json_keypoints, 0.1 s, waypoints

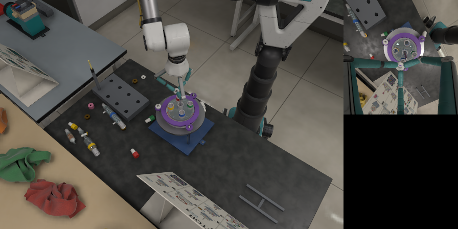R 339 -337 277, -1 -1 -100, -7 100 -1, 16, tips 0 -15 166, 13 8 166, -13 7 167. Base. Camera 988 -135 1130, -53 -19 -82, -30 95 -2
{"arm": {"points": [340.1, -335.8, 397.3, 339.8, -355.1, 277.5, 337.2, -318.8, 277.1], "thumb": [0.0, -14.7, 166.1], "index": [12.6, 7.5, 166.3], "middle": [-12.7, 7.0, 166.5]}, "base": [0.0, 0.0, 0.000]}

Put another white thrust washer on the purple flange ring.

{"arm": {"points": [394.4, -271.6, 366.8, 398.3, -282.4, 246.8, 391.0, -260.9, 246.7], "thumb": [0.0, -8.8, 162.2], "index": [2.6, 1.6, 160.2], "middle": [-0.8, 3.0, 160.5]}, "base": [0.0, 0.1, 0.000]}
